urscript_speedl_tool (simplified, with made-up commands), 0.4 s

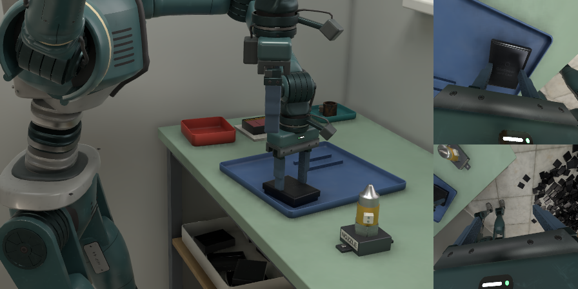R 87 343 1050, 0 100 0, -7 0 -100, 110. L 166 622 1430, 0 100 1, -80 0 -60, 56. Base. Camera 1514, 0 35 94, 100 -1 0

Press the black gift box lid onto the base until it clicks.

right: speedl(in_tool([0.000, 0.000, 0.000, 0.00, 0.00, 0.00]), a=5)
right: rq_move(0)
left: speedl(in_tool([0.001, -0.001, -0.023, 0.00, 0.00, -0.01]), a=5)
left: rq_move(57)
set_base([0.000, 0.000, 0.000])
